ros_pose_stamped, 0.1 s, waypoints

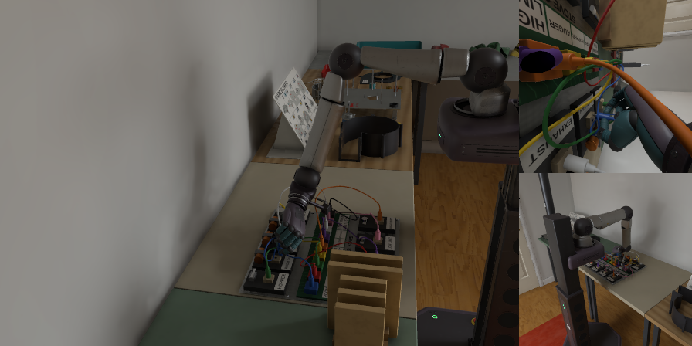R 567 267 55, 58 43 -69, -50 86 11, 2, tips 17 33 107, 18 55 110, 6 45 63, -10 43 56, -22 42 51. Base. Camera 279 1360 885, 25 -85 -46, -97 -25 -6
pose: {position: {x: 0.5673, y: 0.2672, z: 0.0550}, orientation: {x: -0.218, y: 0.893, z: 0.151, w: 0.364}}
gripper: {position: 0.0019}
thumb: {thumb_x: 0.0175, thumb_y: 0.0331, thumb_z: 0.1072}
index: {index_x: 0.0184, index_y: 0.0552, index_z: 0.1099}
middle: {middle_x: 0.0064, middle_y: 0.0449, middle_z: 0.0629}
ring: {ring_x: -0.0100, ring_y: 0.0430, ring_z: 0.0559}
little: {little_x: -0.0222, little_y: 0.0421, little_z: 0.0510}
base: {forward: 0.0000, left: 0.0000, turn_left: 0.000}

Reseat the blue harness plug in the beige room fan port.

pose: {position: {x: 0.5819, y: 0.2718, z: 0.0542}, orientation: {x: -0.218, y: 0.893, z: 0.151, w: 0.363}}
gripper: {position: 0.0000}
thumb: {thumb_x: 0.0186, thumb_y: 0.0461, thumb_z: 0.0994}
index: {index_x: 0.0225, index_y: 0.0378, index_z: 0.0984}
middle: {middle_x: 0.0064, middle_y: 0.0444, middle_z: 0.0636}
ring: {ring_x: -0.0101, ring_y: 0.0431, ring_z: 0.0558}
little: {little_x: -0.0218, little_y: 0.0421, little_z: 0.0510}
base: {forward: 0.0001, left: 0.0000, turn_left: 0.000}
